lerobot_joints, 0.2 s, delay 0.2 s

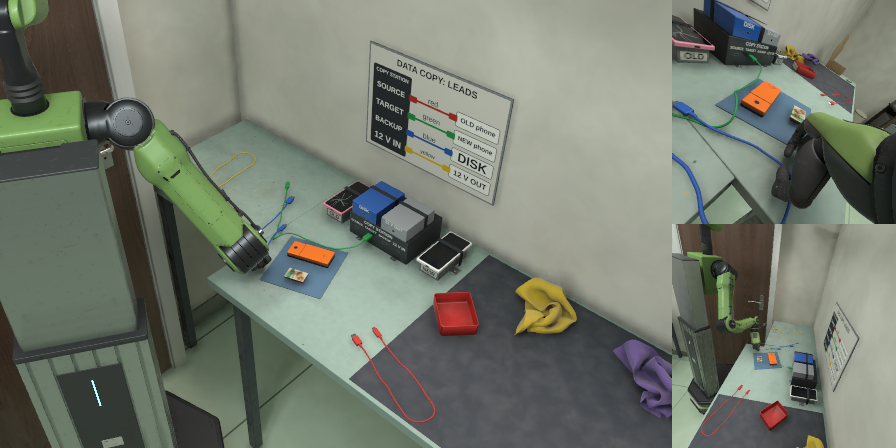R joints -36 33 120 -109 146, 149 -399 4, 6 -9 -99, -64 -77 3, 7, tips 18 31 106, 18 63 108, 6 44 73, -10 40 65. Torso joints 775. Base. Camera -1226 -241 1305, 74 -20 -65, -26 -97 1
{"j1.pos": -36.4, "j2.pos": 32.9, "j3.pos": 119.8, "j4.pos": -108.6, "j5.pos": 145.5, "grip.pos": 8, "thumb_x.pos": 17.8, "thumb_y.pos": 31.1, "thumb_z.pos": 106.5, "index_x.pos": 18.0, "index_y.pos": 63.1, "index_z.pos": 107.9, "middle_x.pos": 6.5, "middle_y.pos": 43.9, "middle_z.pos": 72.8, "ring_x.pos": -10.2, "ring_y.pos": 40.2, "ring_z.pos": 65.3, "t1.pos": 774.8, "forward.pos": 0.0, "left.pos": 0.0, "turn_left.pos": 0.0}

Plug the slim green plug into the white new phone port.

{"j1.pos": -35.7, "j2.pos": 34.9, "j3.pos": 122.4, "j4.pos": -111.6, "j5.pos": 145.2, "grip.pos": 9, "thumb_x.pos": 17.8, "thumb_y.pos": 30.2, "thumb_z.pos": 106.6, "index_x.pos": 18.0, "index_y.pos": 64.0, "index_z.pos": 107.9, "middle_x.pos": 6.5, "middle_y.pos": 43.9, "middle_z.pos": 74.4, "ring_x.pos": -10.2, "ring_y.pos": 40.3, "ring_z.pos": 65.4, "t1.pos": 774.8, "forward.pos": 0.0, "left.pos": 0.0, "turn_left.pos": 0.0}
